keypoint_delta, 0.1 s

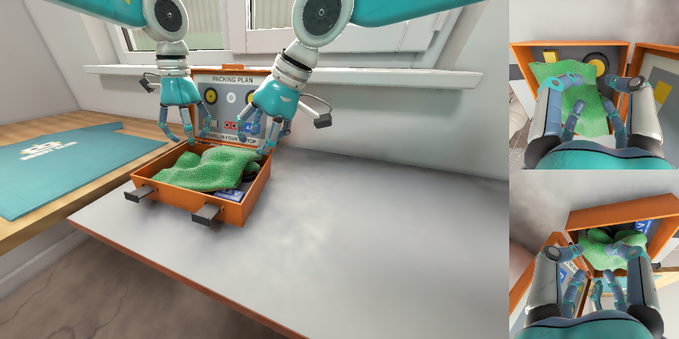R 6 144 339, -36 91 22, -91 -30 -28, 45, tips 0 -29 123, 29 0 123, 0 29 123, -29 0 123. L -158 155 390, 0 100 1, -42 -1 91, 46, tips 0 30 123, 29 0 123, 0 -30 123, -29 0 123. Base. Head 0 33. Camera 262, 0 55 84, 100 0 0

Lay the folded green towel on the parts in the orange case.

R500500499515507504479491500t500488500i512500500m500512500r488500500 L500500500498500504501500496t500502500i502500500m500498500r498500500 B500500500 E501500
